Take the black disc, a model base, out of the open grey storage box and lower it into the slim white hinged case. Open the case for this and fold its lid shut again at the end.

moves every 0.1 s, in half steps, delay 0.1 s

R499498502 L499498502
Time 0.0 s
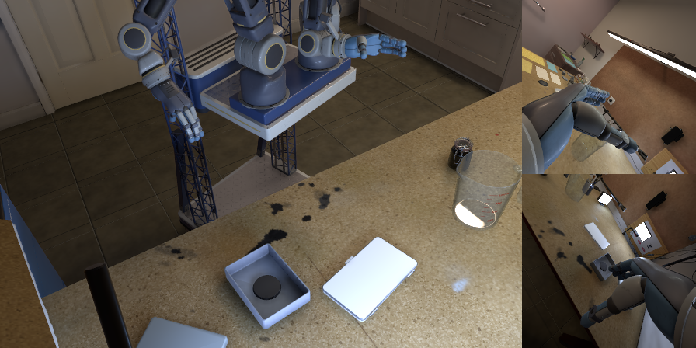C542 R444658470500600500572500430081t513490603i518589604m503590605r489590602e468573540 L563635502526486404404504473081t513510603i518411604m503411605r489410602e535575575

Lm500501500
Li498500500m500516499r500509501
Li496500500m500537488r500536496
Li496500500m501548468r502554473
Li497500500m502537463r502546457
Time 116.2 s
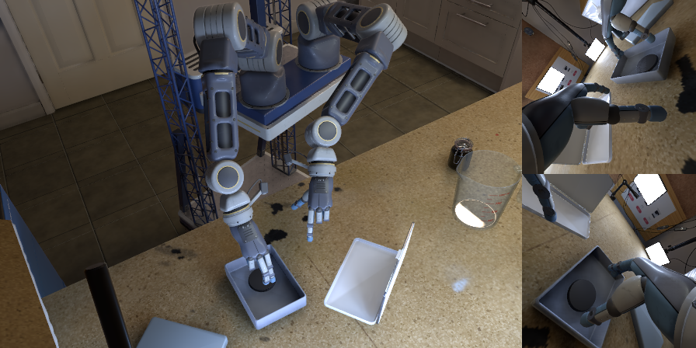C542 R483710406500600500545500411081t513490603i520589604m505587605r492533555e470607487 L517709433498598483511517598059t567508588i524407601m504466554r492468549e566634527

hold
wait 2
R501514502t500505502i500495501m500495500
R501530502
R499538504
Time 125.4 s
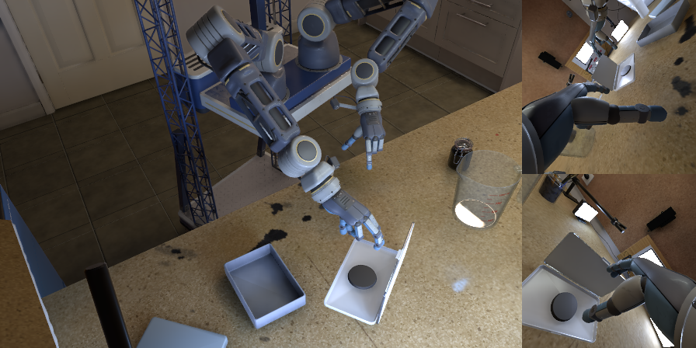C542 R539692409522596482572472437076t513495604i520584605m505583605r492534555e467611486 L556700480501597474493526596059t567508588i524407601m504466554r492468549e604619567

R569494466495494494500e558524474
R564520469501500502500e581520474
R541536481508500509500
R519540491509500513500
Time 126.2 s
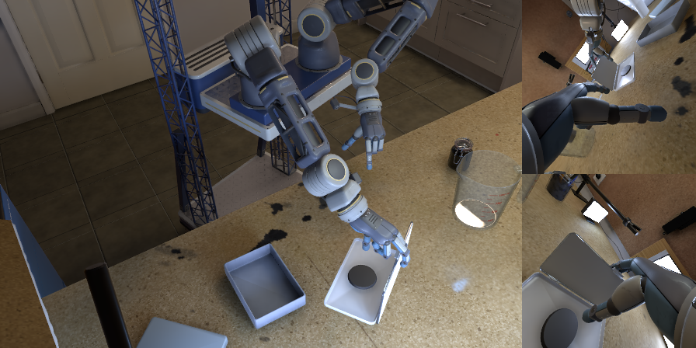C542 R550700403516598487577479439076t513495604i520584605m505583605r492534555e487615480 L556700480501597474493526596059t567508588i524407601m504466554r492468549e604619567

R445500530505500506500
R447508532504500507500
R445514530506500508500
R448522528506500508500
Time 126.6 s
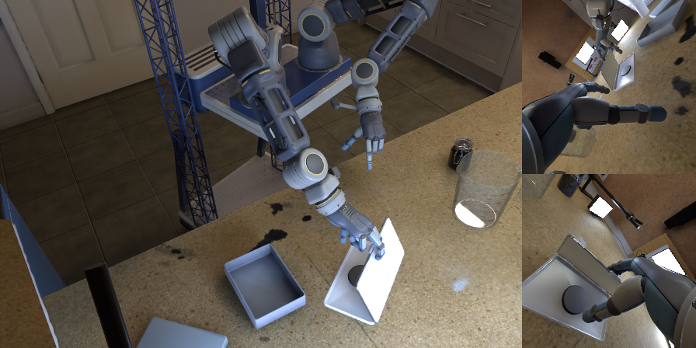C542 R538702409512599490578484439076t513495604i520584605m505583605r492534555e479611484 L556700480501597474493526596059t567508588i524407601m504466554r492468549e604619567

R452530527506500508500
R457538525507500506500
R465542521507500506500
R470542516506500508500
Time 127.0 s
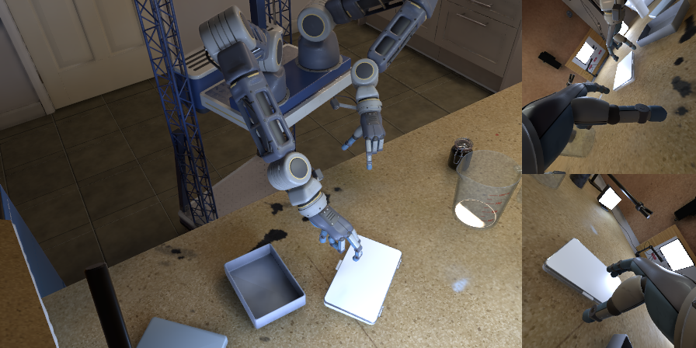C542 R528709415507600495578491438076t513495604i520584605m505583605r492534555e474611484 L556700480501597474493526596059t567508588i524407601m504466554r492468549e604619567

R478540512506500508500
R486534511506500508500
R489528507504500507500
R495522503
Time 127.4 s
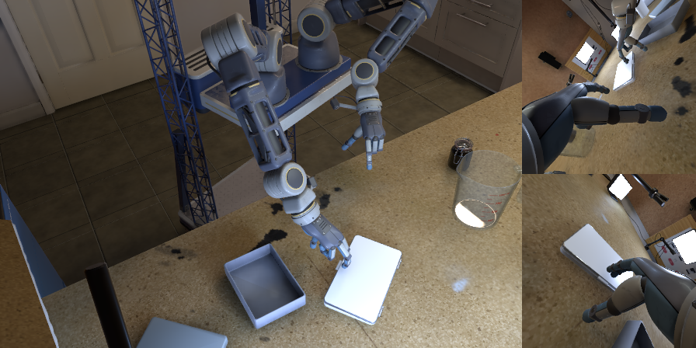C542 R524717417502600499578498438076t513495604i520584605m505583605r492534555e474614483 L556700480501597474493526596059t567508588i524407601m504466554r492468549e604619567

R498520501
R499522502
R499528504502500501500
R496532505
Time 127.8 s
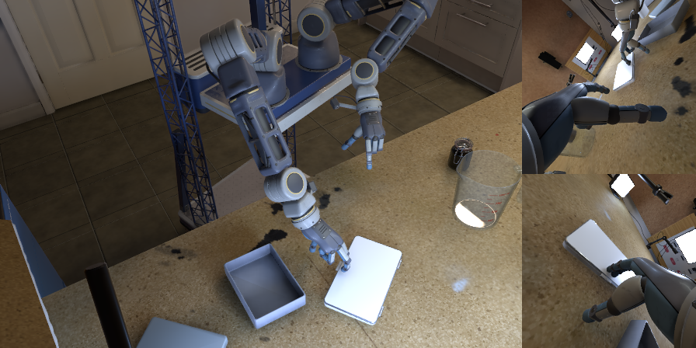C542 R524721417501600498579498438076t513495604i520584605m506583603r492534555e474616481 L556700480501597474493526596059t567508588i524407601m504466554r492468549e604619567

R496536507
R496536507i499500500m499501503
hold
Rm499502503
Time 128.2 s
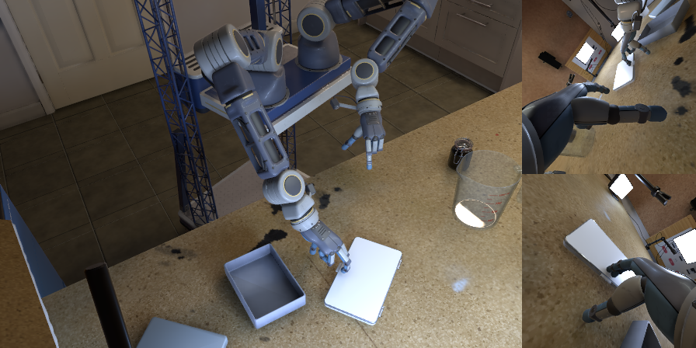C542 R524722416503600497579496439076t513495604i521584605m506582603r492534555e470619480 L556700480501597474493526596059t567508588i524407601m504466554r492468549e604619567

Rm499502504
R498526508t500496499i499504499m499508503 Lt487476511i500500501
R498502508t500494499i498507499m498511504 Lt462430496
R495474509i499507498m498512503
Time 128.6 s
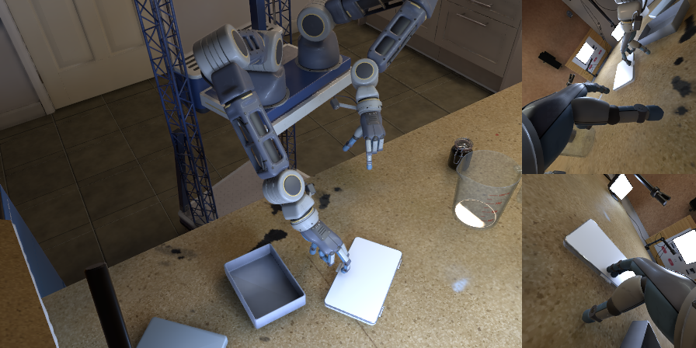C542 R523722417503600497579496438078t513493604i520585605m506583605r492534555e470619480 L556700480501597474493526596049t561498595i524407602m504466554r492468549e604619567

R488442513502500499500i500503499m498510500e513448527 L499498502i500501500
R477414520493500489500i501500500m500500499e458446542 Lt491480485
R464416531487500481500m501496499 Lt497494494
R457424537482500476500 Lt499495495
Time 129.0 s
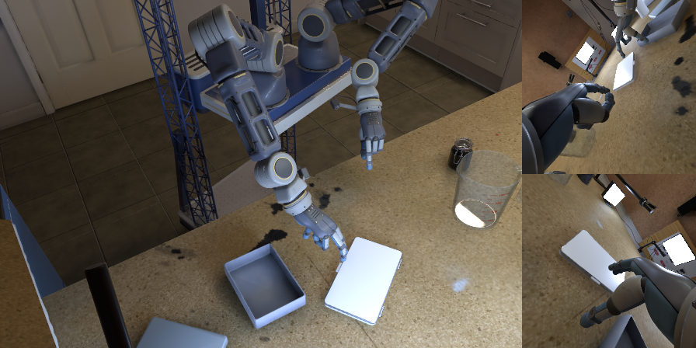C542 R520709420507600494578491439081t513489603i520590604m504593606r492534555e468610486 L556700480501597474493526596000t529438584i524408602m504466554r492468549e604619567

R456432535480500475500m501497499 Lt499498497
R462442530482500478500
R467452526485500481500
R473460521488500484500 Lt500499499
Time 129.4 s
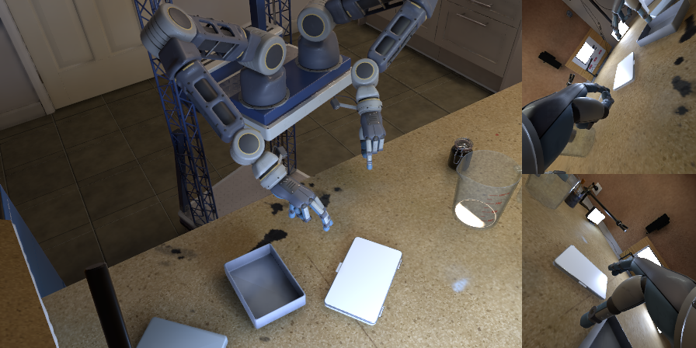C542 R512695426524595481575469441081t513489603i520589604m505589605r492534555e438613499 L556700480501597474493526596000t527435580i524408602m504466554r492468549e604619567

R483478514
R494492507499498498500
hold
hold
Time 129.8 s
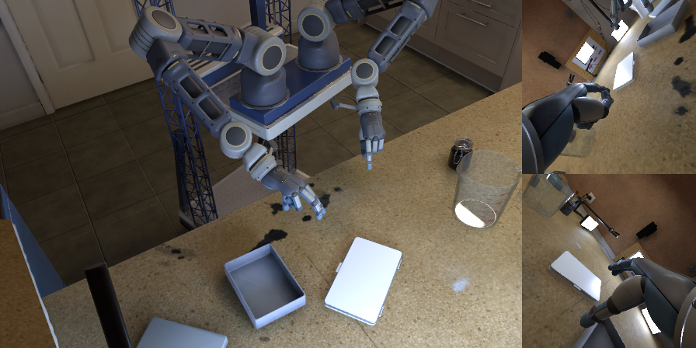C542 R509691428529593477573463443081t513489603i520589604m505589605r492534555e429616505 L556700480501597474493526596000t527434579i524408602m504466554r492468549e604619567

hold
hold
hold
R501500502
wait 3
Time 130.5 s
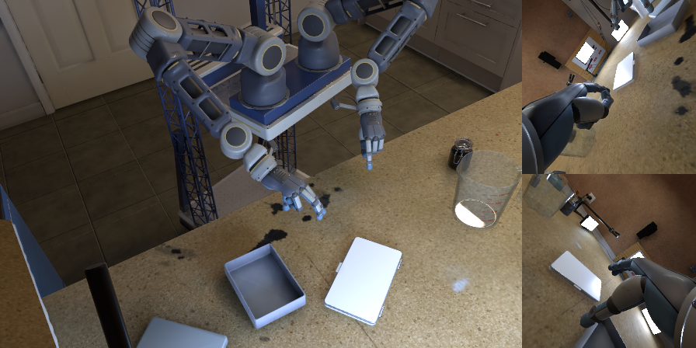C542 R509691428529593477573463443081t513489603i520589604m505589605r492534555e429617505 L556700480501597474493526596000t527434579i524408602m504466554r492468549e604619567

hold
hold
hold
hold
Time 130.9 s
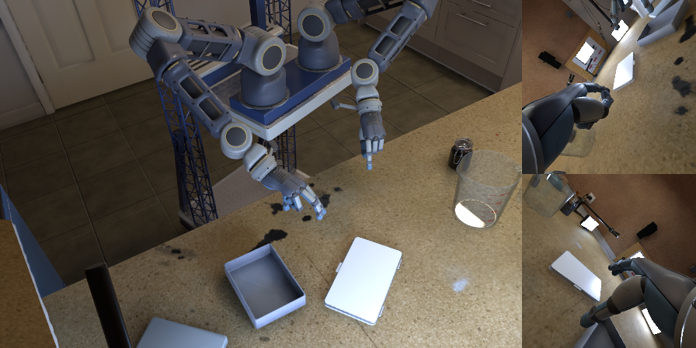C542 R509691428529593477573463443081t513489603i520589604m505589605r492534555e429617505 L556700480501597474493526596000t527434579i524408602m504466554r492468549e604619567

hold
hold
hold
hold
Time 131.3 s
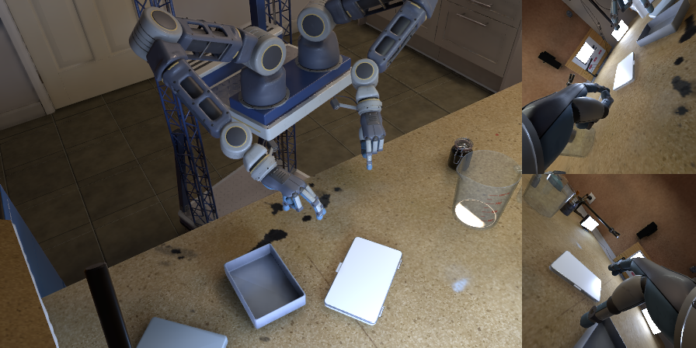C542 R509691428529593477573463443081t513489603i520589604m505589605r492534555e429617505 L556700480501597474493526596000t527434579i524408602m504466554r492468549e604619567

done
